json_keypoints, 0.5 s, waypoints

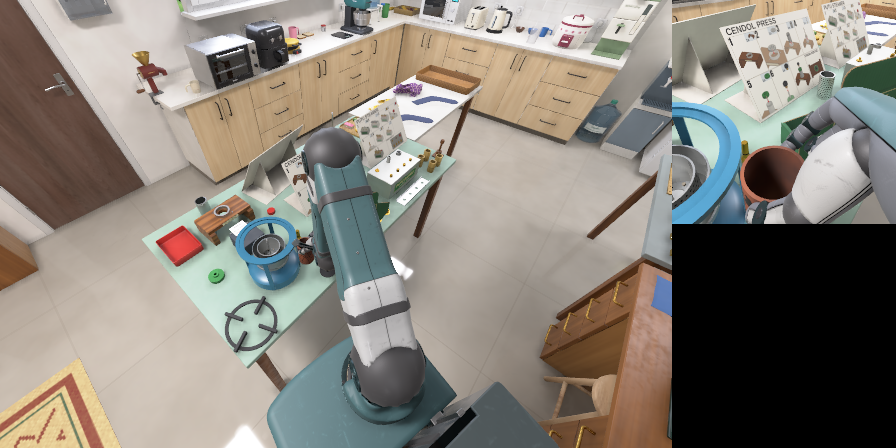R 555 -99 280, 51 36 -78, 58 -82 1, 33, tips 15 13 124, 15 78 125, 7 45 63. Base. Camera 6 130 1063, 55 -36 -76, -55 -84 0
{"arm": {"points": [493.8, -141.2, 374.4, 539.4, -76.7, 280.1, 570.3, -120.3, 280.4], "thumb": [14.8, 12.6, 124.3], "index": [14.5, 77.7, 125.2], "middle": [6.6, 44.5, 63.0]}, "base": [0.0, 0.0, 0.000]}

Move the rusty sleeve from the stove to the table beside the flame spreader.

{"arm": {"points": [493.7, -142.0, 235.3, 543.7, -83.7, 141.2, 565.7, -114.7, 141.4], "thumb": [15.5, 30.1, 122.2], "index": [16.3, 61.0, 122.4]}}
